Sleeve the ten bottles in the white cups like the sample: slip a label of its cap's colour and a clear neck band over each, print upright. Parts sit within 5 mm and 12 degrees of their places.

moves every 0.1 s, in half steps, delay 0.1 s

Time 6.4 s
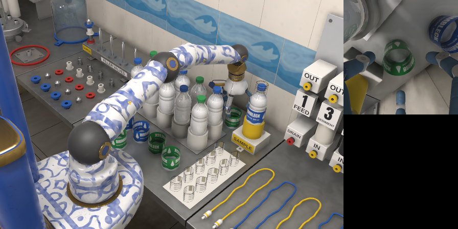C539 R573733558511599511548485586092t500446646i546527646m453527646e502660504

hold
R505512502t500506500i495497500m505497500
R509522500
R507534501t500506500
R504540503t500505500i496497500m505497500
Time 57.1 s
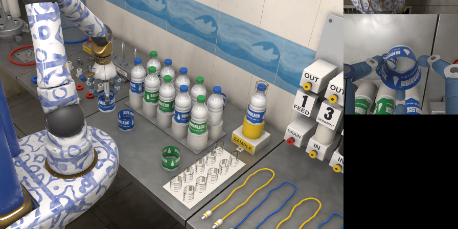C539 R450714550500600500475500597064t500461647i534520647m464520646e420601495

R562424549e515498503
R564426548e513504511
R565430549
R567432550
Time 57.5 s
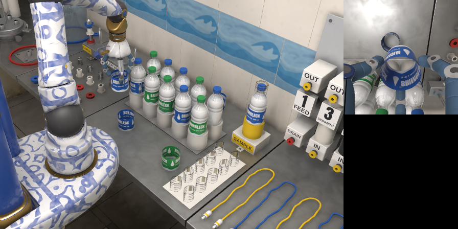C539 R463697560500600500475500597064t500461647i534520647m464520646e424602498

R570434551
R571438553
R576444555
R581454554
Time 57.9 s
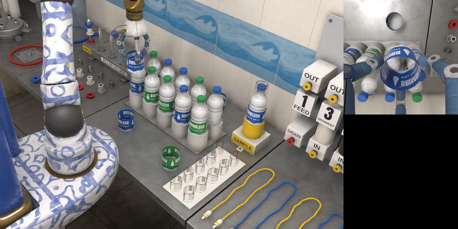C539 R479682570500600499475501597064t500461647i534520647m464520646e430607508

R588472555e549546562
R593492555e559556564
R586516552e565556554
R578534545503500501500e562554544
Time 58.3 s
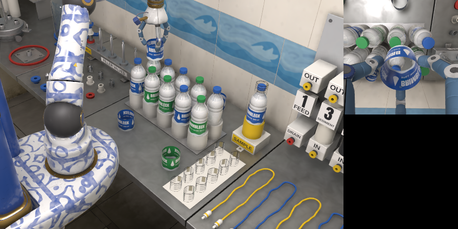C539 R497679581500600499475501597064t500461647i534520647m464520646e443619522

R558552533
R536564522
R520558512
R510544506
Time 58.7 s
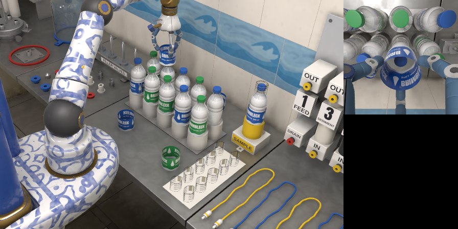C539 R505690585500600500475500597064t500461647i534520647m464520646e450627528

R504522503m503499500
R501508502
hold
hold
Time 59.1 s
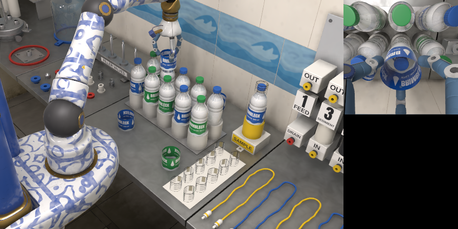C539 R506693586500600500475500597064t500461647i534520647m464521647e450627528

R504520503
R503542501
R501564502
R501580502e490516515
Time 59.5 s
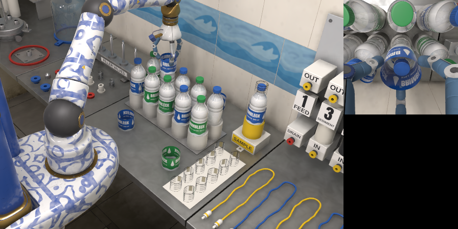C539 R506701586500600500475500597064t500461647i534520647m465521647e450629529

R501588502e491522518
R503588501e495522516
R503574501
R503554501
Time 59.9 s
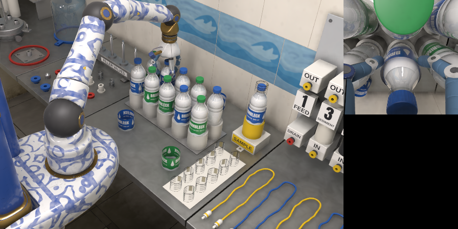C539 R506719586500600500475500597064t500461647i534520647m465521647e449635533

R501530502
hold
R501502502
hold
Rt500502500
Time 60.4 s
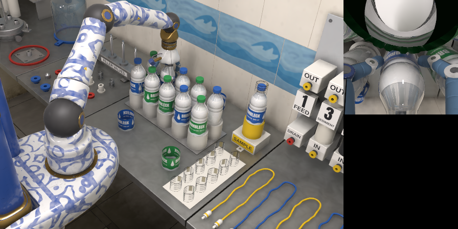C539 R506722586500600500475500597064t500461647i534520647m465521647e449636534

R503500501t500501500i499499500m501500500
R503498501t500499500i501500500m499500500
R503492501t500499500i501501500m499501500
R501484502t500498500i502501500m498501500
R501462502t500497500i502502500m497502500
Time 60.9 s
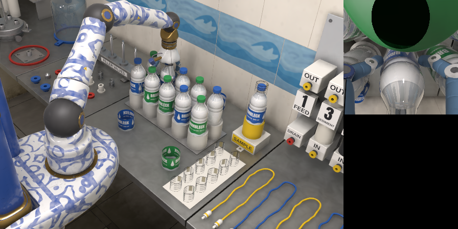C539 R506721586500600500475500597066t500459647i536521647m463521647e449635533

R499440503t500494500i505503500m495503500
R487420505t500492500i507504500m494503500
R471412504e471460479
R448420496
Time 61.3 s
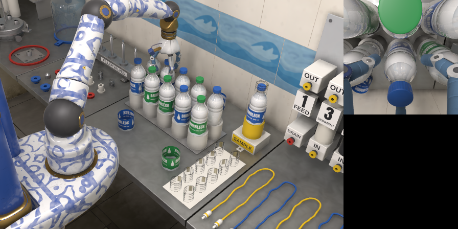C539 R503706586500600500475500597080t500452647i541524647m458524647e446628529

R432440486
R422462469
R417484454
R419510441e437446441
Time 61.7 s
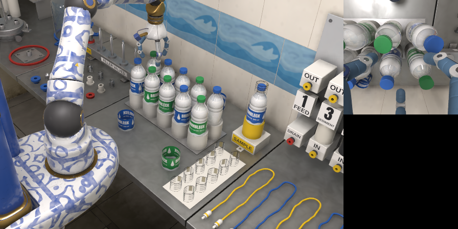C539 R488694581500600501475499597083t500450647i543525647m457525647e434615519

R430534435
R440554434
R452568435
R464580440
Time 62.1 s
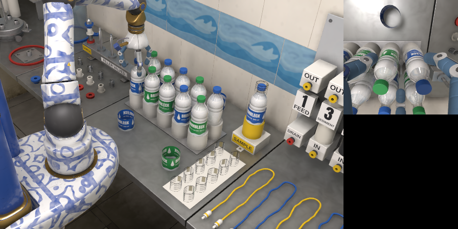C539 R473702567500600501475499597083t500450647i543525647m457525647e426607509

R474588446
R481590451e491506509
R485592454
R490586464
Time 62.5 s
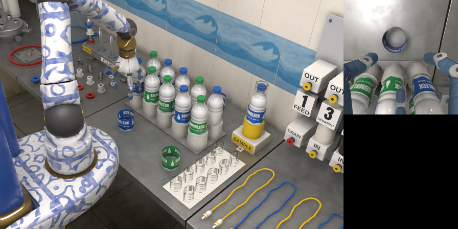C539 R467722555500600501475499597083t500450647i543525647m457525647e424609511

R495574473
R498558483
R501540493
R502520499
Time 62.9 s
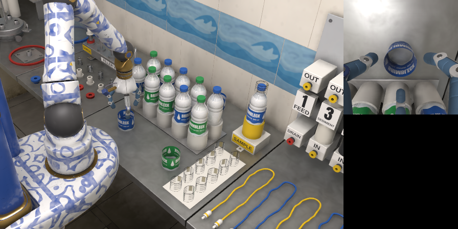C539 R465736550500600500475500597083t500450647i543525647m457525647e427612516

hold
hold
R503512501t500503500i498498500m502499500
R503522501t500505500i496497500m504498500
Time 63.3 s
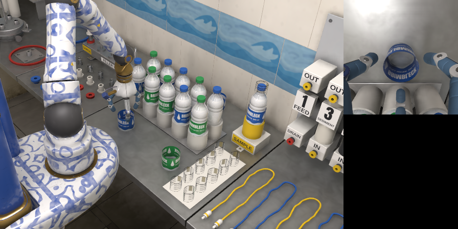C539 R465738550500600500475500597083t500451647i543525647m457525647e428613517

R503524501t500505500
R503520501t500505500i495498500m504498500
R503514501t500505500i495498500m504497500
Rt500505500i495498500m504497500
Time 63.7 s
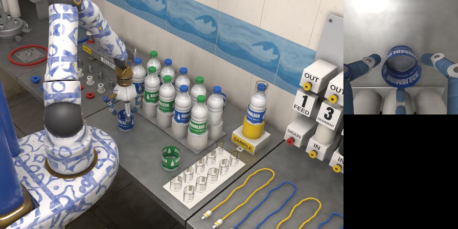C539 R466743549500600500475500597072t500457647i538522647m461523647e429615519

Rt500505500i495497500m504497500
Rt500505500i495497500m505498500
Rt500502499i498498499m502499499
R501496502t500502499i497498499m503498499
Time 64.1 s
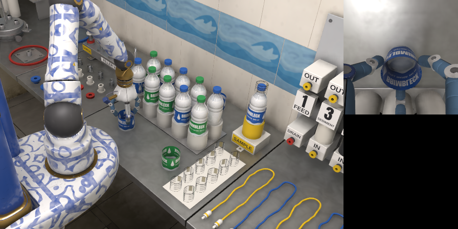C539 R466743550500600500475500597064t500461647i535520647m464521647e429615519

R501476502e482486483
R503450501
R506422503
R512404505
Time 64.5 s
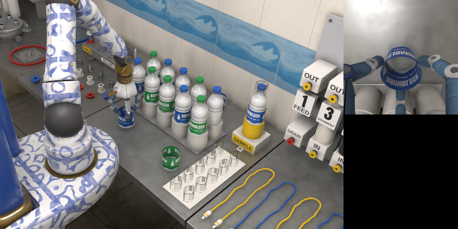C539 R466735550500600501475499597064t500461646i535520647m464520646e426610513

R518396509
R524396510497500499500e493468445
R533398514e499476455
R539400518e508480464
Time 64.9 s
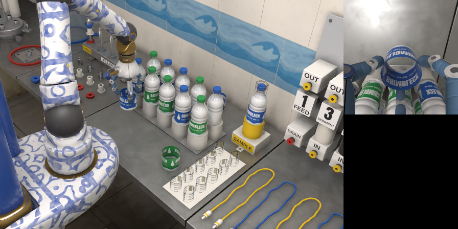C539 R470711551500600500475500597064t500461646i535520647m464520646e425603501

R549406519e514488479
R558410524e517496493
R567416528e520504512
R575426530e526514527
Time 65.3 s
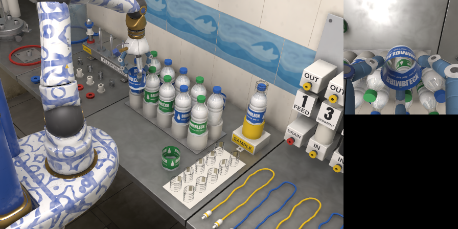C539 R480690555500600500475500597064t500461646i535520647m464520646e429602500

R586438534e534524543
R592452537e546532553
R601470541501500502500e560542559
R604490542e571550557
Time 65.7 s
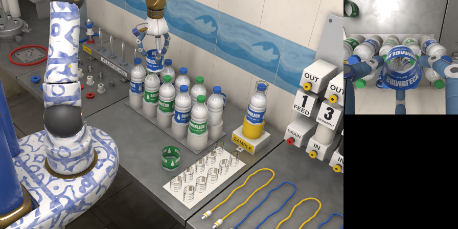C539 R498677562500600499475501597064t500461646i535520647m464520646e440610512

R598518539e569554549
R583540533
R562560524
R541570517
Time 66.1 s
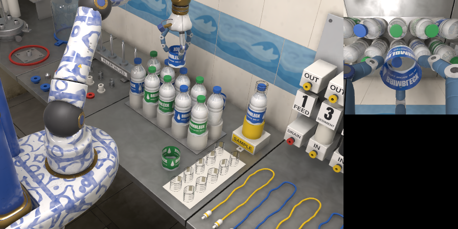C539 R517681569499600499475501597064t500461646i535520647m464520646e454622522

R521562509
R509544504
R504524503
hold
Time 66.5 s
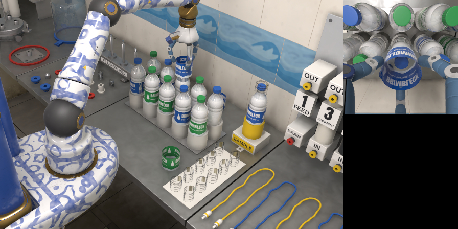C539 R521692570500600499475501597064t500461646i535520647m464520646e456625524

hold
hold
R501520502
R501542502
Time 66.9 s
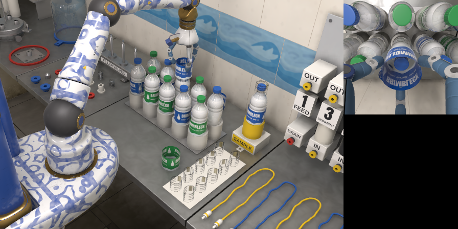C539 R521693570500600500475500597064t500461646i535520647m464520646e456625524

R501564502e490510512
R503580501e492518515
R503588501e497520515
R503588501e499522516
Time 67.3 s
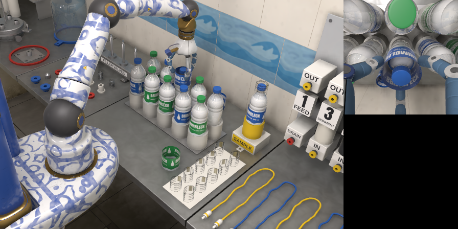C539 R521708570500600500474500597064t500461646i535520647m464520646e456630528

R502574499e499518514
R501556502
R503530501
R503510501
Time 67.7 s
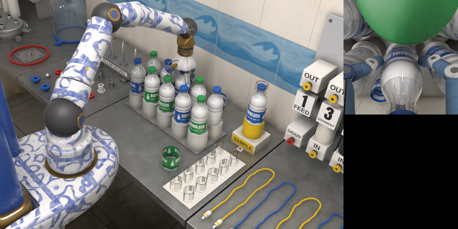C539 R521722570500600499474500597064t500461646i535520647m464520646e457634530

hold
hold
R501500502t500502500i497499500m502499500
R503498501t500501500i499500500m501500500
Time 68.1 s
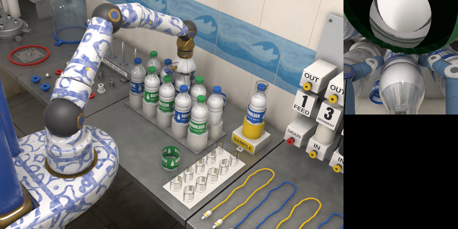C539 R521722570500600500474500597064t500461646i535520647m464520646e457634530

R503492501t500499500i501500500m499500500
R504482503t500498500i501500500m499501500
R502460504t500498500i502501500m498501500
R502440499t500497500i502501500m498501500
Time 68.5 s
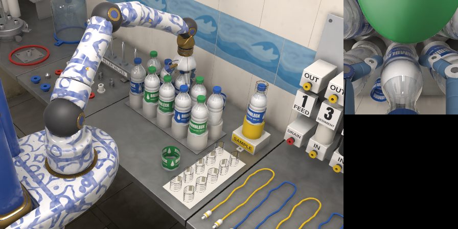C539 R521717570500600500475500597067t500459647i536521647m463521647e456632529

R505422484t500494500i505503500m495503500
R512414467t500492500i507504500m494504500
R513422443e484450461
R511438422
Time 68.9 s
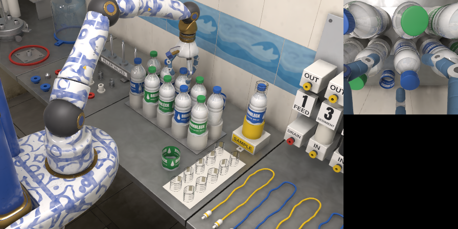C539 R522699562500600500475500597081t500451647i542524647m457525647e455622522

R501458409
R496476398
R490498396
R484516397e474456446
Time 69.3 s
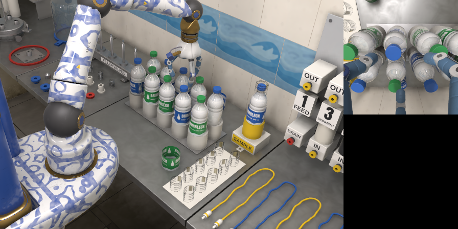C539 R521693541500600501475499597084t500450647i543525647m457525647e450610510

R482530401e476462451
R479542405e482468453
R479554409e490476460
R480562415e497484468
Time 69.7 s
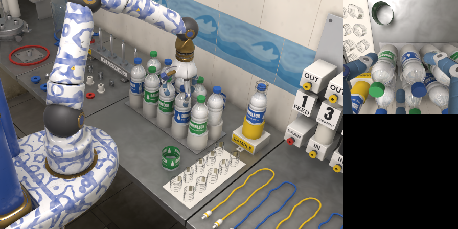C539 R517702519500600501475499597084t500450647i543525647m456525647e447604501

R479570423e505490479
R480578429e513498491
R483584439e524506503
R486590448e535514511
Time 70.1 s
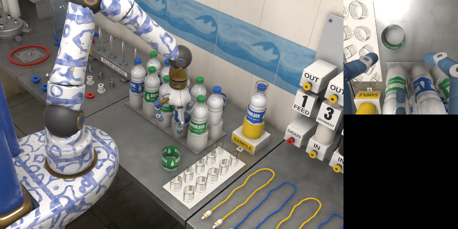C539 R512719503500600500475500597084t500450647i543525647m456525647e451604499

R489586463e542520516
R494578476e542524516
R496560488e533520512
R500542496e524514507
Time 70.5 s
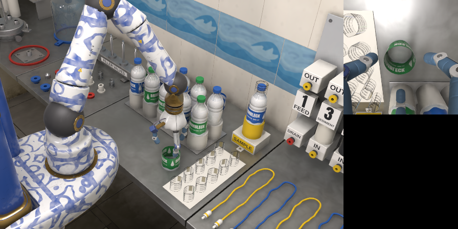C539 R510735497500600500475500597084t500450647i543525647m456525647e461610503

R500522500e513506502
Re501498497
hold
hold
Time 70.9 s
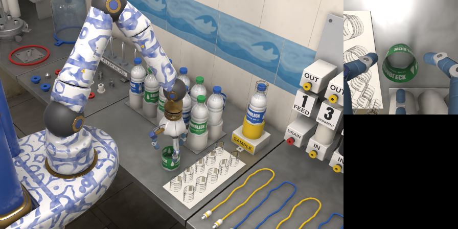C539 R510738497500600499475500597084t500450647i543525647m456525647e463611504

R504512500t500505500i496498500m504497500
R506522499
R504522500t500505500i496497500m504498500
R502520499t500505500i496497500m505498500
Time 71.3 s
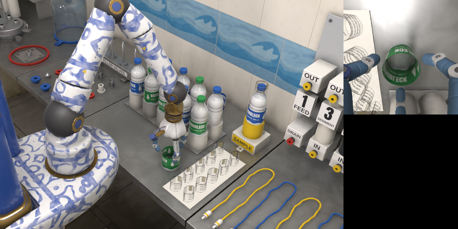C539 R511741497500600499475500597075t500455647i540523647m460523647e465613505

R500512500t500505500i496497500m504498500
Rt500505500i495497500m504497500
Rt500505500i495497500m504497500
Rt500505500i495497500m504498500
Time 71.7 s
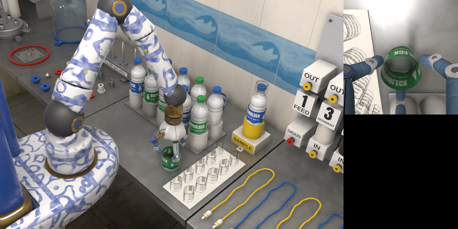C539 R511743497500600500475500597065t500461647i535520647m464520647e467613505

Rt500502499i497498499
R503498501i497498499
R503476501m503498499
R502450504t500502500
R503422510e441462479
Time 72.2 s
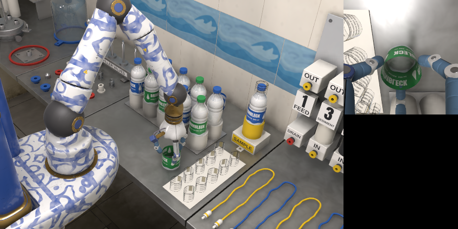C539 R511739497500600500475500597064t500461646i535520647m464520647e462610503

R507406517500500500500e433460472
R512400527e437462466
R515400537e447470465
R518404547e460478471
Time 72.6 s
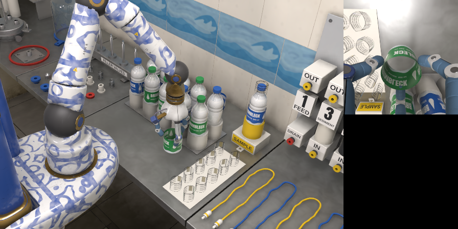C539 R512718501500600500475500597064t500461647i535520647m464520647e450603497

R522408554e470484482
R524412562e480492492
R527418567e488500504
R528422574e497506515
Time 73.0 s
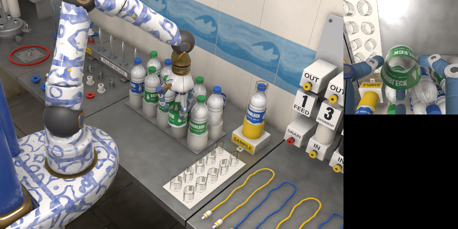C539 R516697513500600500475500597064t500461647i535520647m464520647e445601496

R530428577e506512524
R534434582e514520535
R539444586e525528543
R545462594e538540550
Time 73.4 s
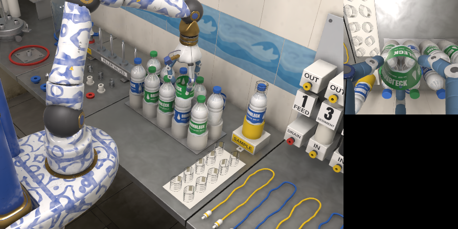C539 R522681529500600499475501597064t500461647i535520647m464520647e449606504

R551484595e550552555
R550510591e552556552
R546536578e549554542
R534556556e535546531
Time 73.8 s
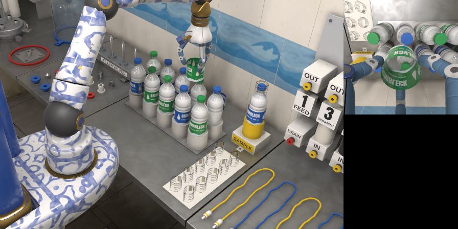C539 R532679548500600499475501597064t500461647i535520647m464520647e461619516

R522568538e519534524
R514560522e506518515
R507542510e498504508
R504524503e494498501
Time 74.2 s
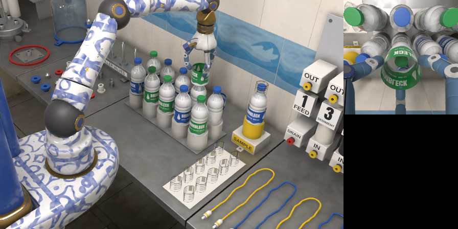C539 R536691555500600499475501597064t500461647i535520647m464520647e464625520

hold
hold
hold
R501520502
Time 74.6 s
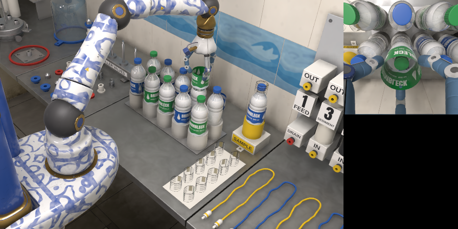C539 R536693555500600500475500597064t500461647i535520647m464520647e464625520

R500542500
R501564502
R501580502
R501590502e499520519
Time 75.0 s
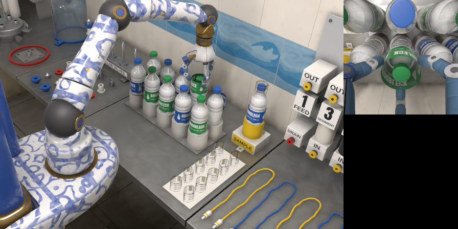C539 R536705555500600500474500597064t500461647i535520647m464520647e464628522

R501588502e501524520
R501572502e503520514
R502554499e502514508
R502530499e499504503
